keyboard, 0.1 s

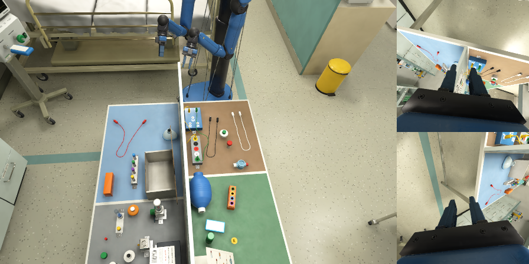R -213 1151 1416, -8 79 -61, 26 -58 -77, 32. L -32 1149 1301, -22 69 -69, 97 20 -10, 32. Base. Camera 1338, 4 83 55, 100 -4 0

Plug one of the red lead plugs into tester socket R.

B 19 -21 2.0
